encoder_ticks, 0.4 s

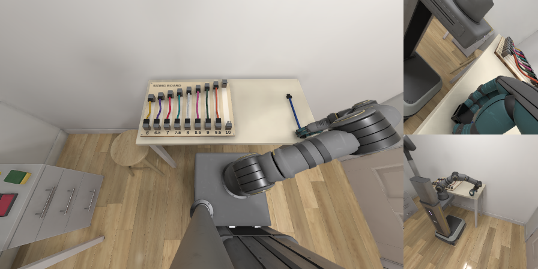R joints 74 49 16 74 6 91 -151, 266 -340 812, 0 0 -100, 0 100 0, 27, tips 13 19 104, 17 59 105, 4 58 105. Torso joints 466. Base. Head 0 66. Camera -1 157 1415, 41 0 -91, 0 -100 0
2887,2606,2225,2892,2111,3079,324,27,13,19,104,17,59,105,4,58,105,466,0,0,2048,2047,2797

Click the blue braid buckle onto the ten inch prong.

2887,2607,2225,2892,2112,3079,324,8,13,25,104,17,55,105,4,54,105,466,0,0,2048,2047,2797
